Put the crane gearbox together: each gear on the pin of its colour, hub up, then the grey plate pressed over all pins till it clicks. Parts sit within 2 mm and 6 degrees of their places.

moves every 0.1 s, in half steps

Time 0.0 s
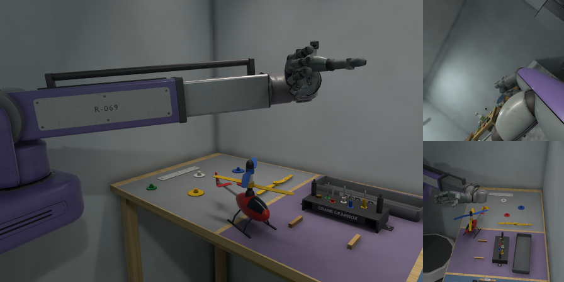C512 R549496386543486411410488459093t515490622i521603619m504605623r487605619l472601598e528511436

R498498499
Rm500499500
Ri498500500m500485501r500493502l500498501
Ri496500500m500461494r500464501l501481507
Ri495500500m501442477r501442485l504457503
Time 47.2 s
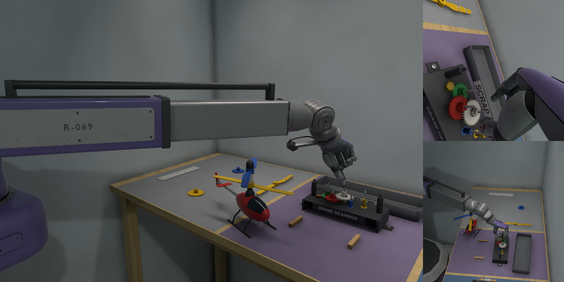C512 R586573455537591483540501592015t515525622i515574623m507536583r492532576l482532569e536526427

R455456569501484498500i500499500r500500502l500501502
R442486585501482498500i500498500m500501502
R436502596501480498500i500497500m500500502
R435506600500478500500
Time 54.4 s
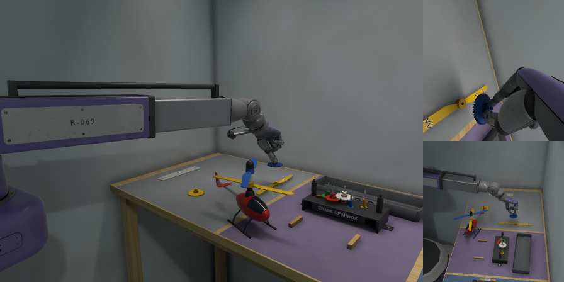C512 R552574505541590485534500594000t515540622i516561622m507533574r492529567l483531559e505527470

R561474401499540497500
R560474403499538497500
R561474401498540499500
R560474403498540499500
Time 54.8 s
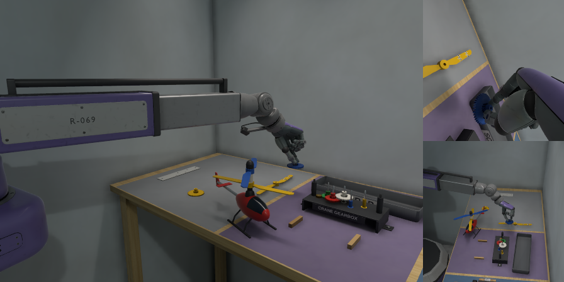C512 R564569485536590475558500582000t515540622i516561622m507533574r492529567l483531559e511523459

R561476401498540499500
R561474399498538499500
R561474399498540499500
R562476402500540500500
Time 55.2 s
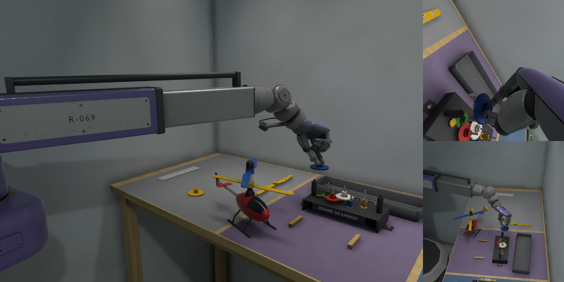C512 R576565465528590466578500563000t515540622i516561622m507533574r492529567l483531559e519518450

R562482402500540500500
R558500407498536499500
R551520415498534499500
R535538441498524499500
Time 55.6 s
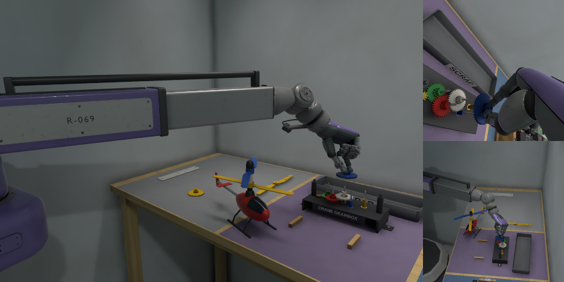C512 R587566447519590460591500542000t515540622i516561622m507533574r492529567l483531559e530518442

R518542470498512499500
R506528489
R501510498
hold
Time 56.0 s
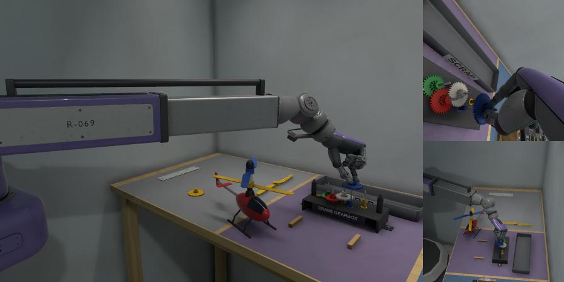C512 R589571445518589459592500540000t515540622i516561622m507533574r492529567l483531559e533524440

hold
R498498499
hold
hold
R498498499
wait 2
R496504499502502501500
R496510499504504501500
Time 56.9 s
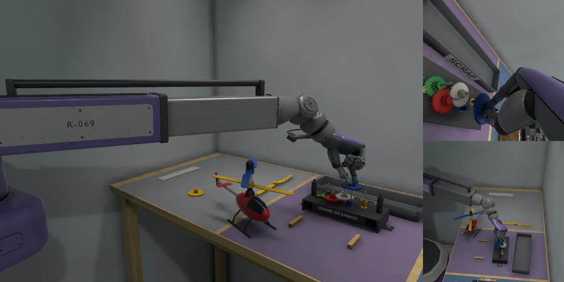C512 R588572445517590459592500539000t515540622i516561622m507533574r492529567l483531559e533524440

R498512499
R500508500t502509496i501495499m500500498r500500497
R498506499501502498500
R498508499
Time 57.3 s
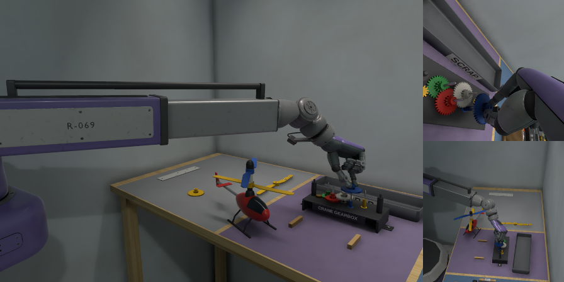C512 R588574445517590460593500537000t516540621i516562622m507533573r492529567l483531559e533526441

R498512499
R499518497
R499524497
R498528499
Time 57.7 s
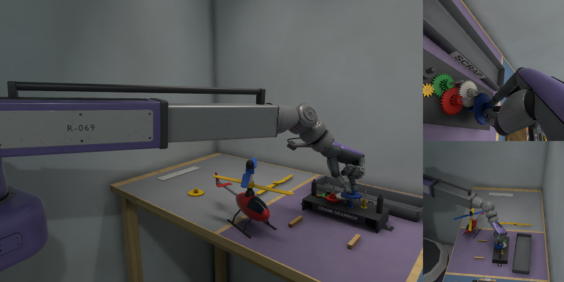C512 R588579445517590460593500537000t516541621i516562622m507533572r492529566l483531559e533529440

R500522500
R500514500
hold
hold
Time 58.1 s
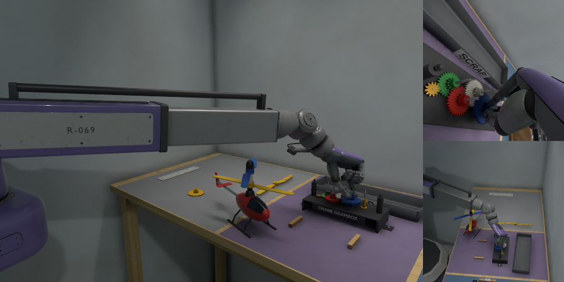C512 R588582445517590460593499537000t516540621i516562622m507533572r492529566l483531559e533533441

hold
R498500499t500504499i500497500r500500499l500500501
Rt500499500i500499500r500500501l501500500
Ri500501500r499500500l501500500
R498498499r500500499l501500500
R498496499t501499500i500501500r500500499l499500500
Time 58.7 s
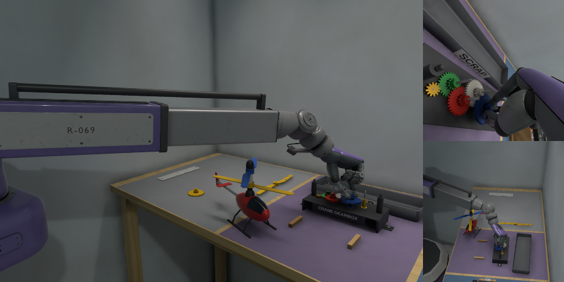C512 R588582445517590460593499537000t516539622i516563622m507533572r492529567l484531559e533533441

R498494499i500501500l500500501
R498492499t500495500i499505501m500500501r500500501
R498488499t499489500i499508500m499501507r499501504l500500502
R501472498t499487500i499508500m499502510r499501506l500499506
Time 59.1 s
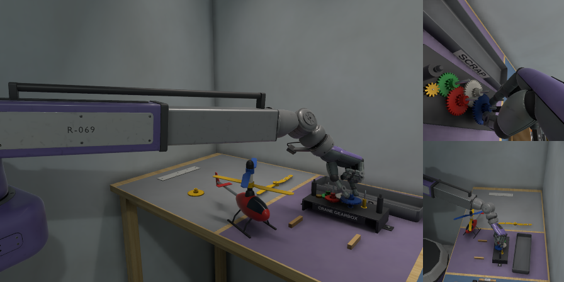C512 R588581445517590460593499537001t516534622i515568623m507533574r492529568l483531559e532532441

R497452503500498500500i500504500r499501506l500500506
R480436520500488500500i500501500m500503505r500502506l500500504
R456434543499478502500m500501503r500501503l500501502
R436450562499468502500m500501503r500501503l500501502
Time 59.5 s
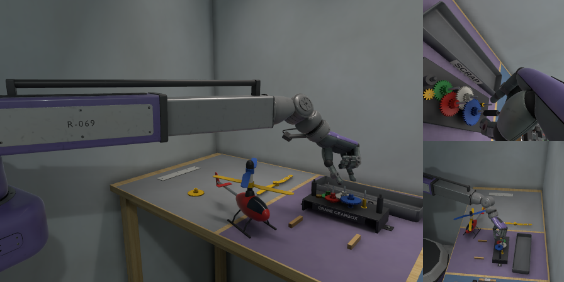C512 R584570449519590461590500544014t515525622i515572623m506536583r492531575l483531565e529522442

R423472574501462503500r500501502l499502506
R416486575501460503500m500501502
R413488572501460503500m500500502l500501504
R408490570501458503500
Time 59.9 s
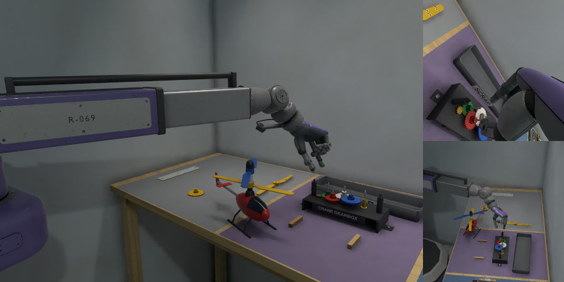C512 R569566464528590467575501566015t515524622i515572623m506536586r492532578l482532570e515518447

R406490567503458503500m500500501
R403490564503460503500
R398490562503458503500
R396490555501458503500
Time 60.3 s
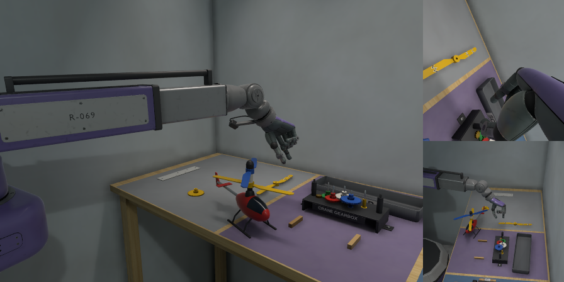C512 R549564478534591477553501585015t515524622i515571623m506536587r492532578l482532570e500517449

R396490551501458503500
R393490547501460503500
R390490544503458503500
R387490539503458503500
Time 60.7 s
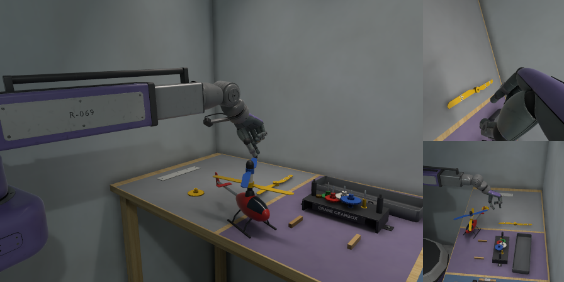C512 R528562488539591488527501596015t515524622i515571623m506536587r492532578l482532570e485515450

R387492533503460503500
R385494527500460504500
R385500523500458504500
R384516519500458504500
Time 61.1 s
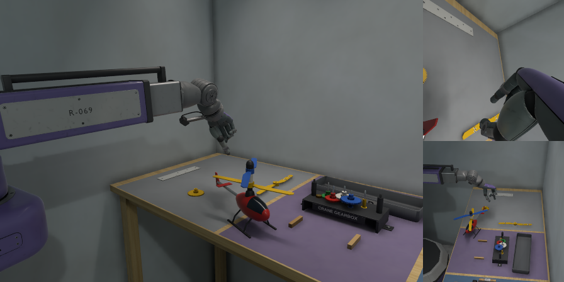C512 R505561494539592499499501600015t515524622i515571623m506536587r492532578l482532570e471514449

R390534514501460503500
R404560507501466503500
R420582502501472503500
R446600501500480504500
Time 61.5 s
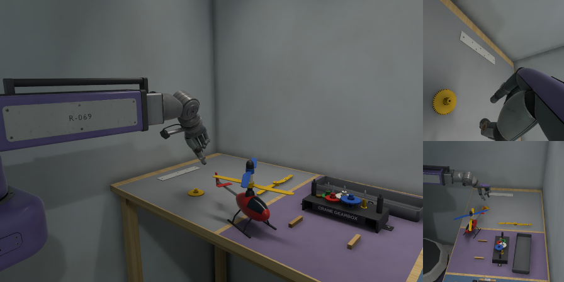C512 R486572496538592509475501597015t515524622i515571623m506536587r492532578l482532570e460523448

R466604500501488503500
R485588499
R494564498
R499532497499500502500
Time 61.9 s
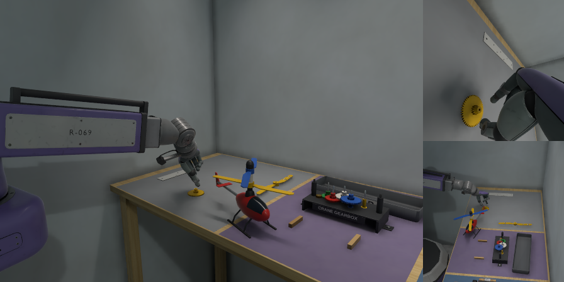C512 R481590497536592511470500595015t515524622i515571623m506536587r492532578l482532570e458537447

hold
R501500498
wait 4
R501498498
hold
hold
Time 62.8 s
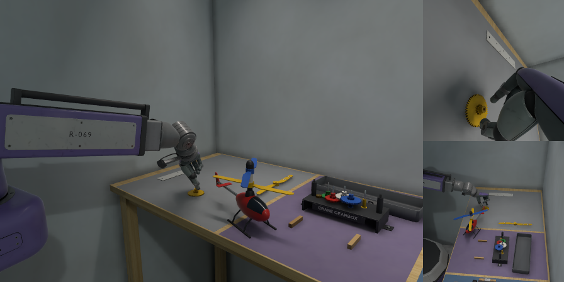C512 R481591497536593511470500595015t515524622i515571623m506536587r492532578l482532570e458538447

R501508498t500503500i500495499
R501516498t500504500i500493499
R501518498i500495500
R503514499t500503500i500499500
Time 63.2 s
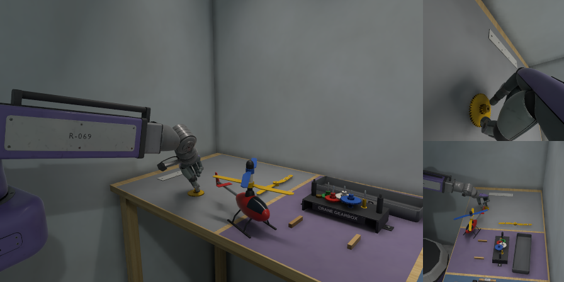C512 R481594497536593511470500595008t515528622i515566622m506536587r492532578l482532570e459540447

Rt500503500i500499500
R500504500t500503501i501497500
Rt500504500
Rt500504500i500498500
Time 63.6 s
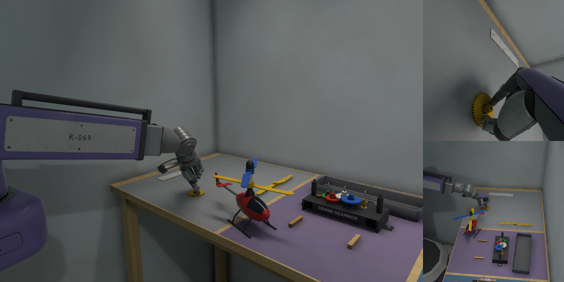C512 R482595497536593511470500595004t515531622i516564622m506536587r492532578l482532570e459542448

R501498498t500505500i500497500
Ri500495499
Rt500504500
Rt500504500i501496499
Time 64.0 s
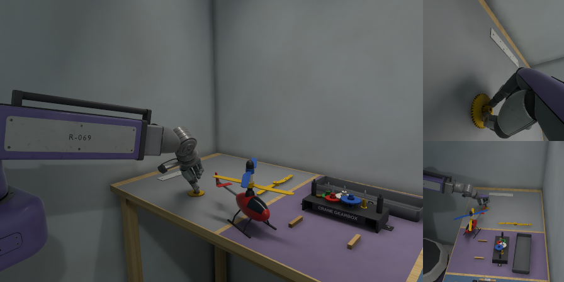C512 R482595497536593511470500595000t515535622i516560622m506536587r492532578l482532570e459541448

Rt500502499i500499500
Rt500505498i500496499m500499496r500499496l501499497
Rm500498496l501499496
Ri501495499m500498496r500499496
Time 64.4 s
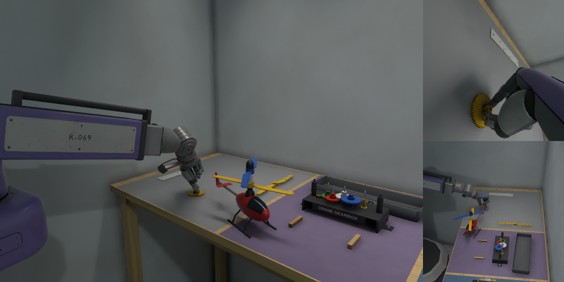C512 R482595497536593511470500595000t515537622i516560622m506535584r492531576l482532568e459541448

Ri501495499m500498496r500499496l501499496
R501486498t500503499i500496499m500499496r500499496l501500497
R501462498r500499496
R505434498m500500497
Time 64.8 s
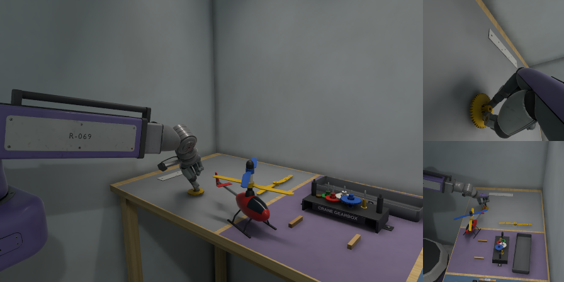C512 R482592497536593511470500595000t515536622i516559622m506534580r492530572l483531564e459539448

R511410498t501504499
R525398496500504500500
R542398496500508500500
R562408493500510500500
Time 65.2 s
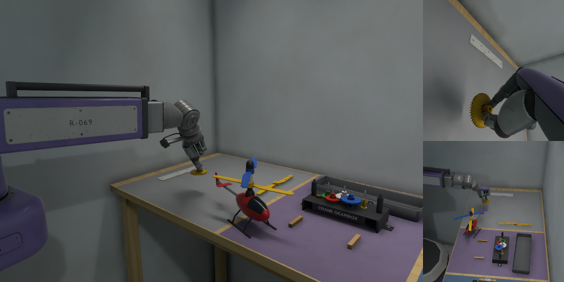C512 R486573496536593510472500596000t516536622i516559622m506534578r492530571l483531563e462524447

R583426490500514500500t501506498i501495499r500500498
R597448485500516500500t501507498i501494499m500500499r500500497l501500499
R607468482500518500500t501508497i501494498m500499498
R609484477501518498500t501509497i501493498m500499497r500500496l501500498
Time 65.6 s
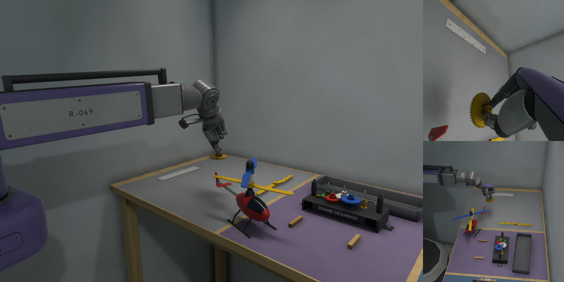C512 R504562494536593506482500598000t516537622i516558622m507534577r492530570l483531562e476515448

R610494473501518498500m500499497r500500496l501500498
R607496470501518498500m500500497
R607498465500518500500t500507498r499500497l501500499
R606498461500518500500
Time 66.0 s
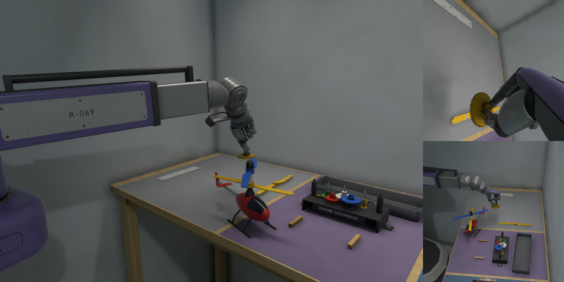C512 R527561488537593502494500600000t516538622i516558621m507533574r492530567l483531560e493514445

R603498458501516498500
R602496455501516498500
R602496451501516498500
R601496448500518500500
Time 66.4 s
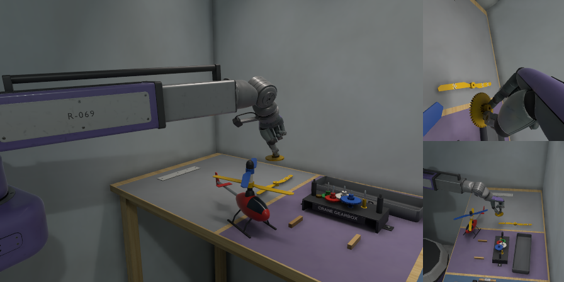C512 R548561479537593498506500600000t515538622i516558621m507533573r492530566l483531559e509514440

R598496445498518499500
R596496442499516497500
R593496441501516498500
R592496436501516498500t502508497
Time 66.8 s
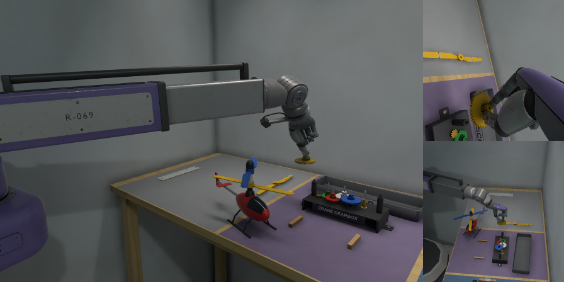C512 R568561468536593494517500599000t515538622i516558621m507533573r492530566l483531559e525513433

R591496434500516500500r500500498
R587498432498516499500t502507498i501494499
R586502430499516497500t501506498r500500499
R580514430499514497500i501493498m500500501l501500501
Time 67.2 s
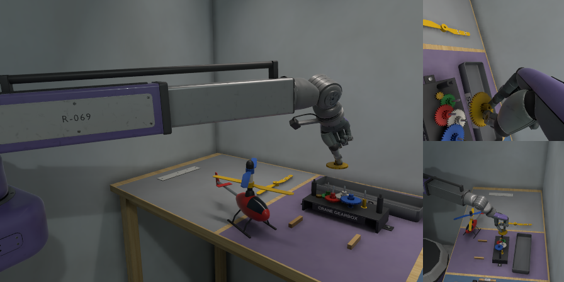C512 R586561455535593490528500596000t516538622i516558622m507533573r492529566l483531559e540513424

R572532433501512498500i501494498
R551544451500510500500t500505498i501495499m500500502r499500500l501500502
R528546470t500504498i500496499m500500502r499500501l501500503
R511536489t500505498m500500502
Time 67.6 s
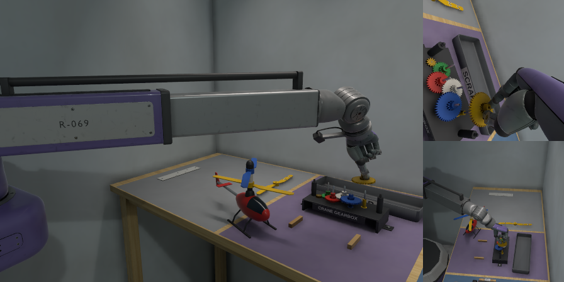C512 R598569444534593487534500594000t516538622i516558622m507533575r492529567l483531560e550520417

R501518496t500504499m500500502r500500501l501500503
Rr500500501
Rm500501502
Ri500497499
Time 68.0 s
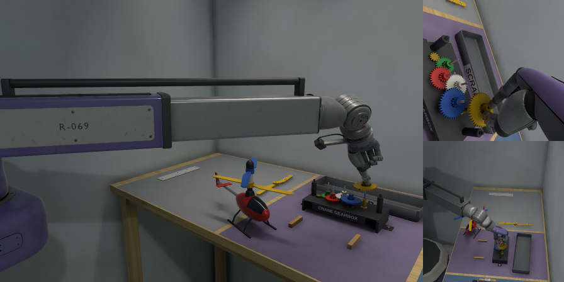C512 R598572444535593487534500594000t516538622i516557621m507533577r492529570l483530562e550523416

hold
hold
R498496499
hold
R496496500
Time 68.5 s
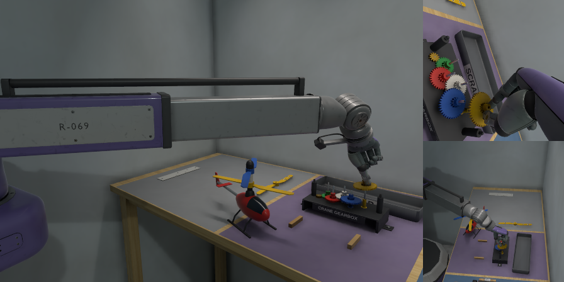C512 R598571444535593487534500594000t516538622i516558621m507534578r492529570l483530562e550523416

hold
hold
hold
R503498497500500506500
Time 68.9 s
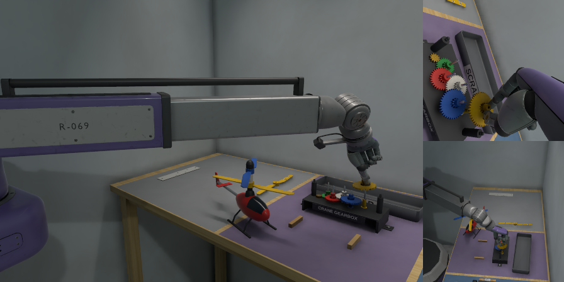C512 R598571444535593487535500594000t516538622i516558621m507534578r492529570l483530562e550523417

R506498496500498513500
R508498496501496515500
R505498498501496513500
hold
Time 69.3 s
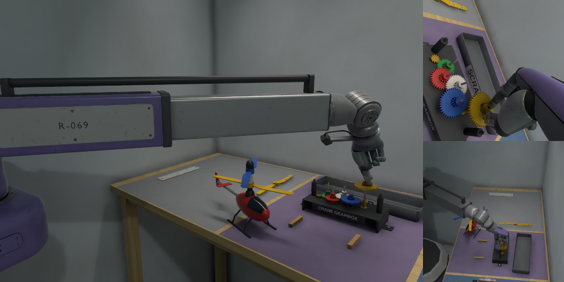C512 R599572444526596488533503595000t516538622i516558621m507534578r492529570l483530562e556521416

hold
R498496499
hold
hold
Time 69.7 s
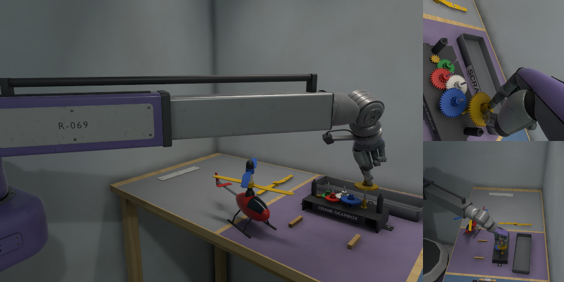C512 R599572443526596488532503595000t516538622i516558621m507534578r492529570l483530562e556521416

R498502499501496503500
R500506500500494504500
R500508500
R500508500
